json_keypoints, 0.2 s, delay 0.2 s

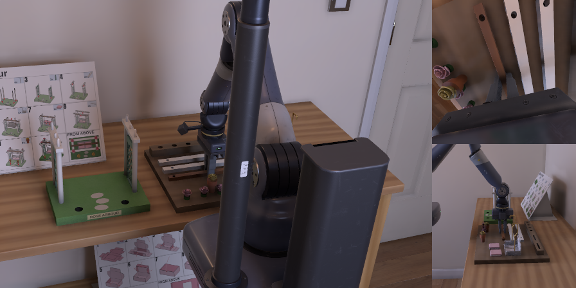R 525 -35 33, 0 0 -100, 100 1 0, 13. Base. Camera -956 584 1021, 80 -34 -49, -35 -93 8
{"arm": {"points": [524.6, -35.0, 153.1, 508.0, -35.4, 33.1, 541.1, -35.0, 33.1]}, "base": [0.0, 0.0, 0.000]}

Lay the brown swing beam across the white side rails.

{"arm": {"points": [524.6, -33.5, 187.0, 509.9, -33.9, 67.0, 539.2, -33.5, 67.0]}, "base": [0.2, -0.1, 0.000]}
